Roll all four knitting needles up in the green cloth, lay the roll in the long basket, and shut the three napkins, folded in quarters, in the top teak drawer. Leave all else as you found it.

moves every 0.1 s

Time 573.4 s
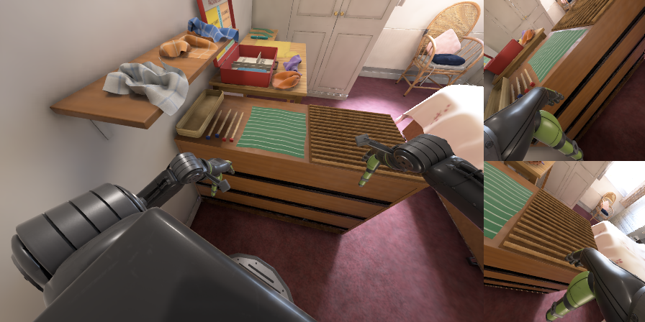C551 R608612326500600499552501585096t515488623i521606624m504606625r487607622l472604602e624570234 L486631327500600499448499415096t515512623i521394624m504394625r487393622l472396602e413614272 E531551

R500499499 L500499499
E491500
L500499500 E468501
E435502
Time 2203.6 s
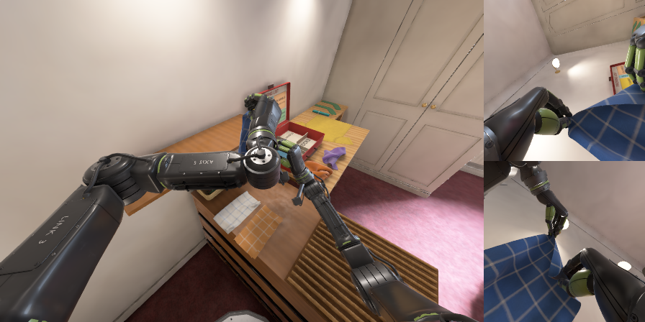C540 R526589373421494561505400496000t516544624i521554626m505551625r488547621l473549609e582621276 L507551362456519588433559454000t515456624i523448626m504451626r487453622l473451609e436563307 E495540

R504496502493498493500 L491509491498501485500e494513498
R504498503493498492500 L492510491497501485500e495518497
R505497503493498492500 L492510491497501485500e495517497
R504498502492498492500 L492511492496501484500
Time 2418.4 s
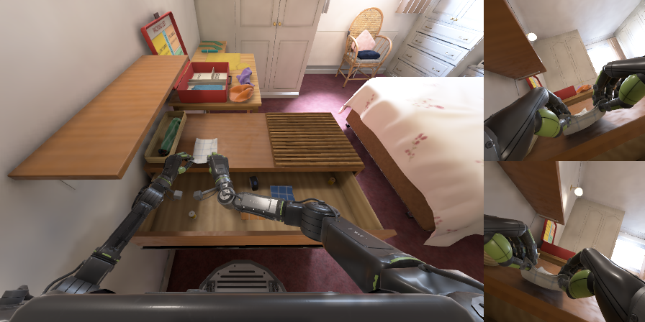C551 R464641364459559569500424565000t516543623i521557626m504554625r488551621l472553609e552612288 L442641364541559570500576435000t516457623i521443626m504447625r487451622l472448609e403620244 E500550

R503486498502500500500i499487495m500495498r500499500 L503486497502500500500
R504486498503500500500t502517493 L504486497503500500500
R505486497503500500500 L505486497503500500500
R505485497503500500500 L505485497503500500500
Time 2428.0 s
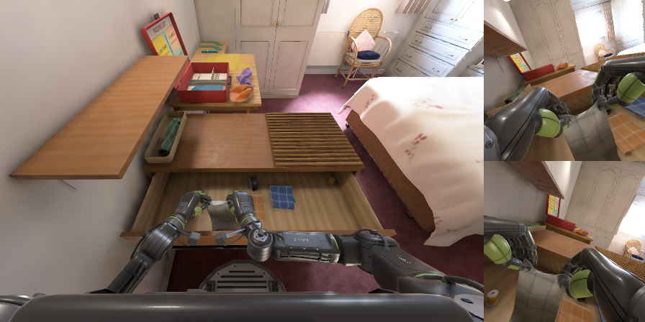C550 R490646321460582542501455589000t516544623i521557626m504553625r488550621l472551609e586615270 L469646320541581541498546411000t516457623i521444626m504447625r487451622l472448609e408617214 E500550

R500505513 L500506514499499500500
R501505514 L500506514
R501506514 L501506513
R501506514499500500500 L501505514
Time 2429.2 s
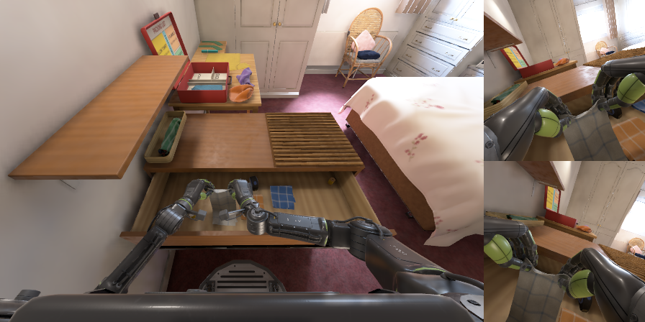C550 R491654338460582540501456590000t516544623i521557626m504553625r488550621l472551609e583613277 L469654338541582540499544410000t516457623i521444626m504447625r487451622l472448609e411622231 E500550

R501505514 L500505514
R500505514 L500505514
R500505514 L500505514
R501505514 L500504514
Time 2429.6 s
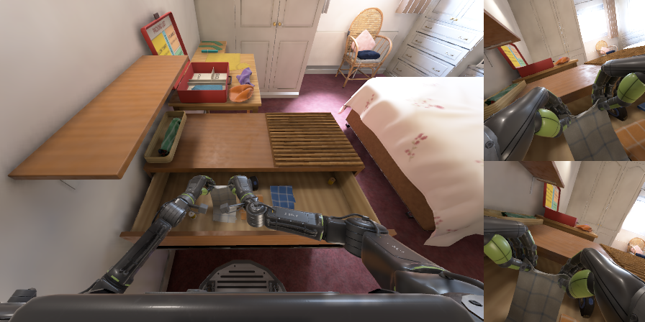C550 R491656344460582540501456590000t516544623i521557626m504553625r488550621l472551609e582612279 L469656344541582540499544410000t516457623i521444626m504447625r487451622l472448609e412622237 E500550

R501505513e496497506 L500504513
R500504512e496497507 L501504512
R500503512e495498505 L500504512
R501503510e496499503 L500503511
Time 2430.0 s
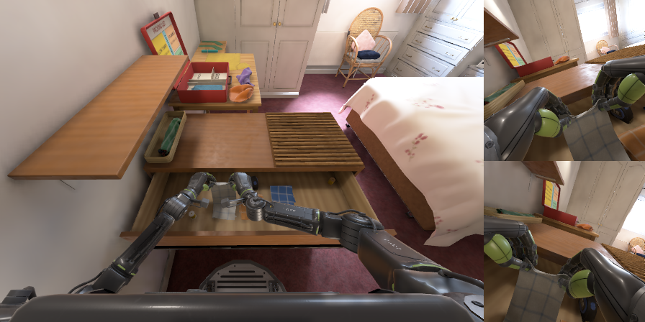C550 R491658350460582540501456590000t516544623i521557626m504553625r488550621l472551609e579611281 L469658350541582540499544410000t516457623i521444626m504447625r487451622l472448609e413623243 E500550

R501502509e496498503 L500502508
R501502507 L501502506
R500501505 L500501505
R500500503 L500500503
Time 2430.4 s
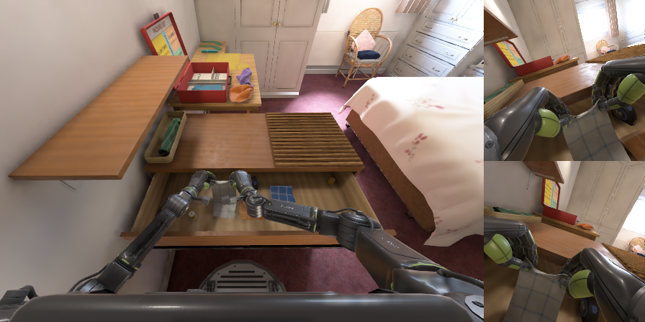C551 R487662351459582540500456590000t516544623i521557626m504553625r488550621l472551609e575613281 L466662351541582540500544410000t516457623i521444626m504447625r487451622l472448609e411625243 E500550

hold
hold
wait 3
R501499498 L500498498
hold
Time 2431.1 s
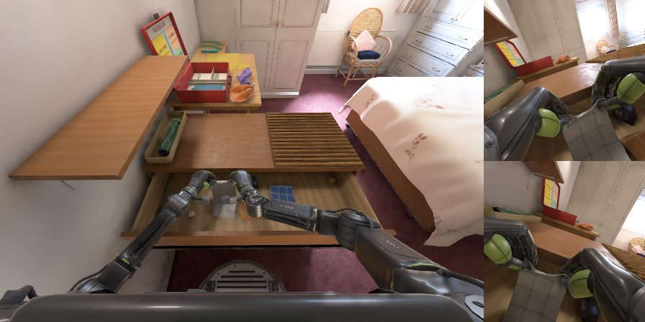C551 R487662351459582540500456590000t516544623i521557626m504553625r488550621l472551609e575613281 L466662351541582540500544410000t516457623i521444626m504447625r487451622l472448609e411625243 E500550

R500498498
hold
hold
hold
R500502501 L500501501
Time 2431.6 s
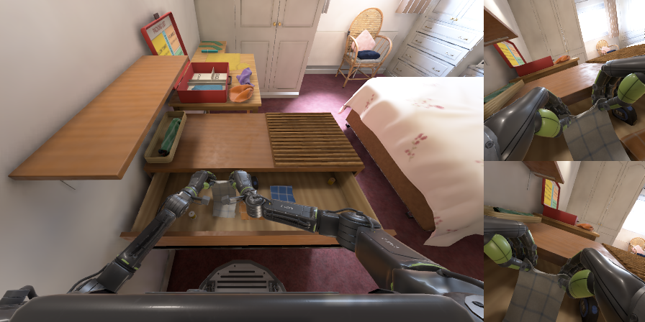C551 R487662351459582540500456590000t516544623i521557626m504553625r488550621l472551609e575613281 L466662351541582540500544410000t516457623i521444626m504447625r487451622l472448609e411625243 E500550

R500505502 L500504502
R500507503 L500507503501500500500
R500508504501500500500 L499508504
R499509504 L499509504501500500500
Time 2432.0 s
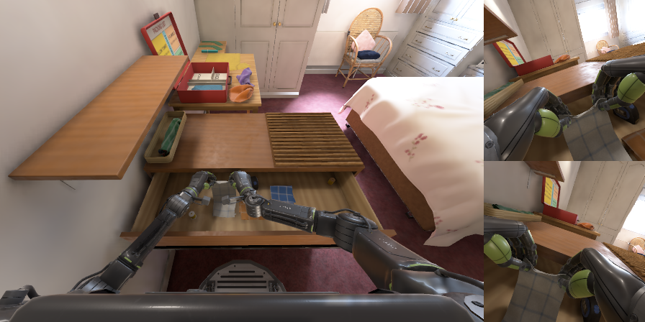C551 R487665353460582540500456590000t516544623i521557626m504553625r488550621l472551609e573614280 L466665352541582541500545411000t516457623i521444626m504447625r487451622l472448609e412625244 E500550

R499509503 L499509504
R500509502 L500509503
R500509501 L500509502
R500509501 L500509500
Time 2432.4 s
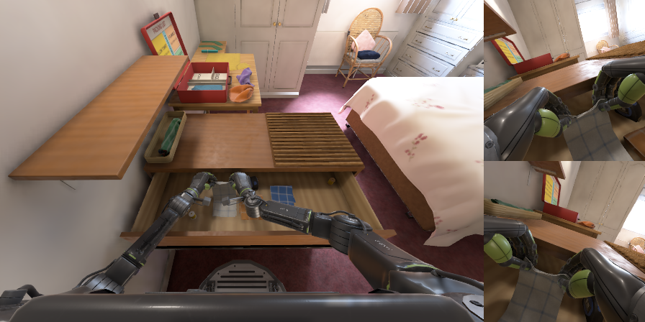C551 R486670354460582540500456590000t516544623i521557626m504553625r488550621l472551609e570616280 L465670354541582541500545411000t516457623i521444626m504447625r487451622l472448609e414625246 E500550

R501509500499500501500e496501501 L500509499499500500500
R501509499497500500500 L501510499497500500500
R501509499496500500500 L500510499496500500500
R500509499496500500500 L500509499495500500500
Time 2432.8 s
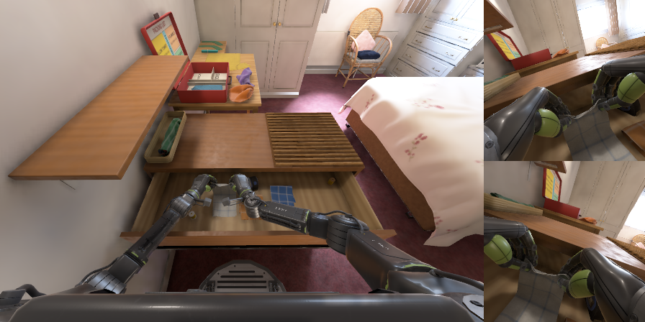C551 R486674354459583537500459591000t516544623i521557626m504553625r488550621l472551609e569616280 L465674354541583538500542409000t516457623i521444626m504447625r487451622l472448609e414625248 E500550

R500509498495500500500 L500508498495500500500
R500507497495500500500 L500507497495500500500
R501506496496500500500 L500506496495500500500
R501506494495500500500 L500506494495500500500
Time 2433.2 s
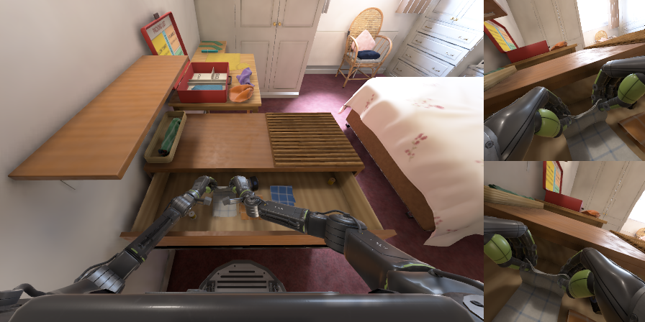C551 R486678353459586532500465594000t516544623i521557626m504553625r488550621l472551609e568616280 L465678353541586531500535406000t516457623i521444626m504447625r487451622l472448609e413624250 E500550

R501506492495500500500 L501506492495500500500
R501505491495500500500 L501505491495500501500
R501505490495500500500 L500505490495500501500
R500505491495500500500 L500505490495500500500
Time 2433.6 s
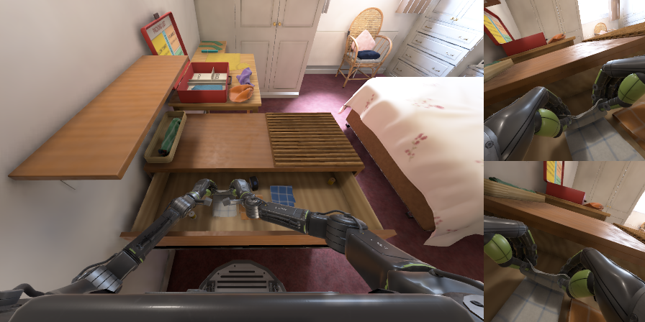C551 R486681349459588525500472596000t516544623i521557626m504553625r488550621l472551609e569616280 L465681349540588526500528404000t516457623i521444626m504447625r487451622l472448609e411624250 E500550

R500505491494500500500 L500505491495500500500e492496503
R501504491494500500500 L500504491494500500500e492496504
R501504491494500500500 L500504491494500500500
R501504491494500500500 L501504491494500500500
